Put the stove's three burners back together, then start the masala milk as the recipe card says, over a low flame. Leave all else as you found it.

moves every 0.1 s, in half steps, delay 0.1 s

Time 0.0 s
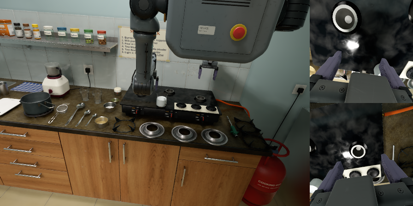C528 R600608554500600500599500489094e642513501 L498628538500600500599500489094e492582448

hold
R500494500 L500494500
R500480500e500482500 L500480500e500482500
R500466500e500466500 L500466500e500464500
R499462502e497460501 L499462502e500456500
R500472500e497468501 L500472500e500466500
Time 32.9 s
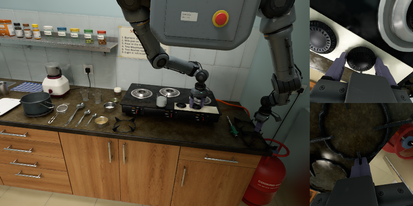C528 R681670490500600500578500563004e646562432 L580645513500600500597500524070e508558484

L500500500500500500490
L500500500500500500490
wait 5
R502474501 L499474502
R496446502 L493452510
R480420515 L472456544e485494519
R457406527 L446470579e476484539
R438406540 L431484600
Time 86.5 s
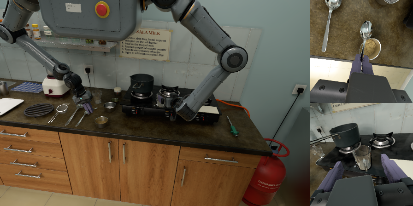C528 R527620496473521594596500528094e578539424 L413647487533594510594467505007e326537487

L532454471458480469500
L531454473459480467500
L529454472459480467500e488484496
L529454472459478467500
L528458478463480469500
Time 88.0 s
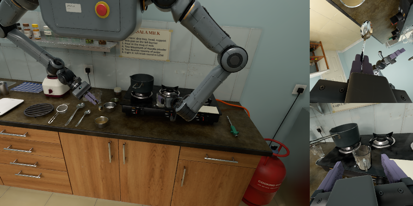C528 R527620496473521594596500527094e578540425 L427626474578558477558448563007e320531483

R500540500e499540502 L500540500e500540500
R500548500e497546501 L500548500e503546499
R500550500e496548499 L500550500e504546501
R500544500e498544499 L500544500e502542501
R500530500e506534502 L500530500e496534499
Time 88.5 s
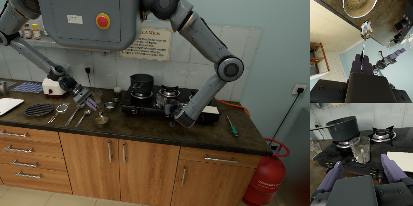C528 R527631496473521594596500528094e577550425 L427637474578558476558448563007e321541483

R502514501e509518501 L500514500e494520498
hold
R500500500
hold
hold
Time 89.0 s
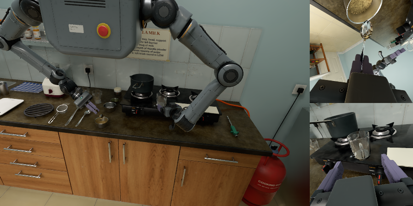C528 R527635496473521594596500527094e578555425 L427641474578558477558448563007e320546483

L500522500
L500542500
L503548499
L502546501
L500534500
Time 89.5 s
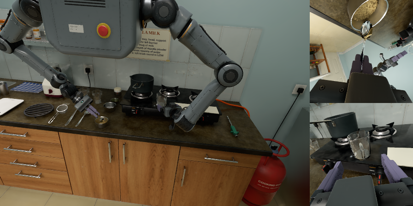C528 R527635496473521594596500527094e578555425 L427648474578558476558448563007e323550483

L498522499502500501500
L495518497517502507500
L494518491533504515500
L494518488537504521500
L495518494532504520500e500502493
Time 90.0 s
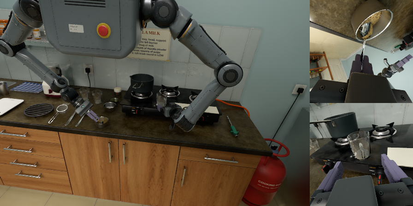C528 R527635496473521594596500527094e578555425 L427655473574565483562444555007e324553482

L493516500527504521500
L495514504523502523500
L498512503516500526500
L500508507512496525500
L501508513507492525500
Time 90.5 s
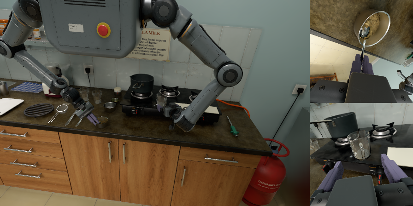C528 R527635496473521594596500527094e578555425 L425659472558582499575447540007e325555480

L502508511505492525500
L501506506509496518500
L498504499512504511500
L495502494514506507500
L495502497516506509500
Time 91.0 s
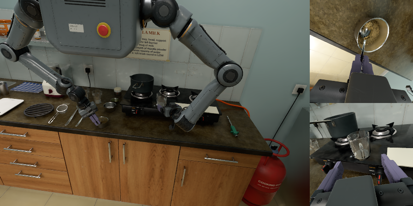C528 R527635496473521594596500527094e578555425 L425661474541591509583459538007e329559480

L498502496518508512500e512514501
L501502496519510515500
L499504497522510518500
L496506495524512521500
L495510494530514528500
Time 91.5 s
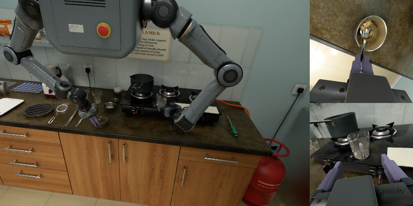C528 R527635496473521594596500527094e578555425 L424662473530593522591465523007e335565479

L496512495534518531500
L493510495534520535500e591564487
L492506497533520537500e592566461
L497494493527520531500e557556413
L500478490522522525500e508532365
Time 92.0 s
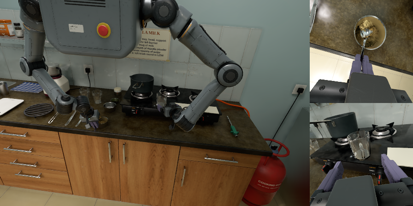C528 R527635496473521594596500527094e578555425 L423664472509589545600491498007e353581470

L492462494516526519500e472504364
L485446507512530508500e445478421
L493430527507534500500e427462472
L508412549503540495500e423450496
L526404564502540494500
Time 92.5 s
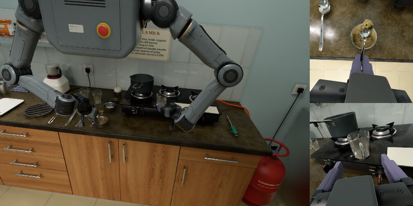C528 R527635496473521594596500528094e578555425 L422649474515585551595501470007e339575451

L545410579502532497500
L557420590501526498500
L562426589501522498500
L554432581501520498500
L540448562500516500500
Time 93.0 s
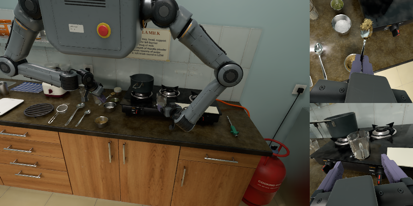C528 R527635496473521594596500527094e578555425 L434628494529584546585500447007e336572464

L530462545500510500500
L528468536499508497500e497504476
L528468536499510497500e510522436
L527470538500510500500e540542411
L529474539500510500500e580558397
